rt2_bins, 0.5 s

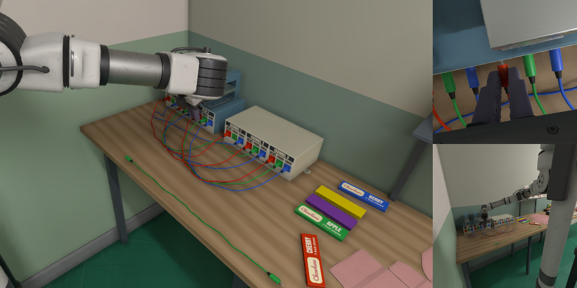R 822 171 55, 34 0 -94, 0 -100 0, 10. Base. Camera 152 -550 631, 61 55 -58, 70 -71 6

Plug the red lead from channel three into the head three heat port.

0 135 128 128 129 123 127 255 128 128 128
